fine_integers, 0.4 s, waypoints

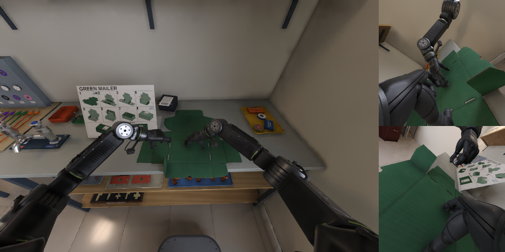R 550 -33 12, 2 4 -100, 17 99 4, 81, tips 13 -11 103, 18 89 104, 3 90 105, -11 90 102, -24 88 86. L 504 129 89, 15 -18 -97, -24 95 -21, 33, tips 13 -8 92, 13 -70 93, 5 -37 63, -8 -34 56, -18 -33 50. Base. Head 0 45. Camera 129 0 595, 71 0 -70, 0 -100 0
54978,-3330,1232,2625,31169,604,8060,1280,-1087,10313,1774,8901,10427,350,9000,10515,-1055,8992,10217,-2367,8785,8575,50361,12946,8946,-3819,29746,-2998,3301,1256,-793,9244,1307,-7031,9291,496,-3677,6251,-841,-3372,5559,-1823,-3281,5008,0,0,0,-47,7830

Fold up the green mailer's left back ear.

54914,-3395,-302,2671,31271,548,7284,1589,-37,10622,1776,8898,10428,261,9039,10623,-1056,8989,10218,-2367,8783,8577,59761,16088,4822,-2292,29561,-3018,3348,1271,-792,9245,1308,-7045,9294,496,-3671,6305,-847,-3432,5534,-1785,-3202,4989,-4,-2,1,-52,7828
